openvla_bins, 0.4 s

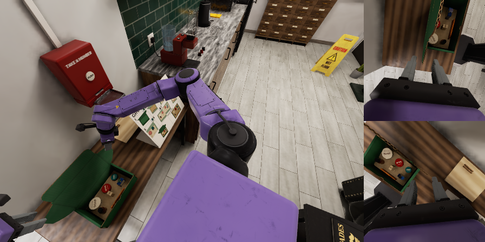R -358 109 664, -34 62 70, -41 -77 49, 40. L -517 352 488, 13 35 93, 92 31 -24, 40. Base. Head -59 53. Camera 840, 0 -61 -80

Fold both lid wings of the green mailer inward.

120 123 125 125 97 76 108 128 128 128 128 128 128 109 128 128 128 128 128
